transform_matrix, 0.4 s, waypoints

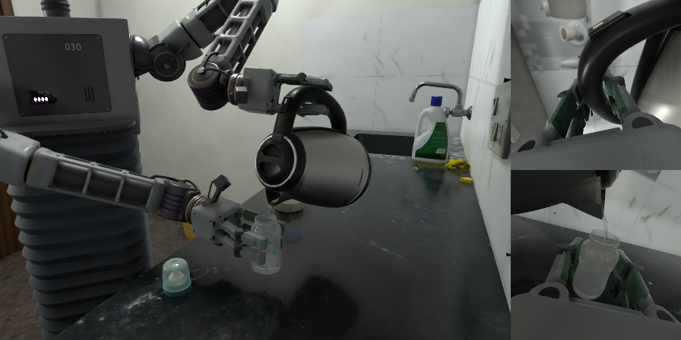R 570 373 82, 79 60 -13, 60 -80 -1, 52. L 514 498 323, 65 75 -8, 15 -23 -96, 32. Camera 1088 192 377, -91 29 -29, 31 95 -3
right matrix: 0.105 0.605 0.790 0.570 0.072 -0.797 0.600 0.373 0.992 -0.006 -0.127 0.082; gripper: 0.052
left matrix: 0.743 0.145 0.654 0.514 -0.617 -0.231 0.752 0.498 0.260 -0.962 -0.082 0.323; gripper: 0.032

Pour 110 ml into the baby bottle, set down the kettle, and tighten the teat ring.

right matrix: 0.103 0.612 0.784 0.571 0.070 -0.791 0.608 0.373 0.992 -0.007 -0.124 0.082; gripper: 0.042
left matrix: 0.741 0.149 0.655 0.513 -0.617 -0.236 0.751 0.499 0.266 -0.960 -0.083 0.325; gripper: 0.023
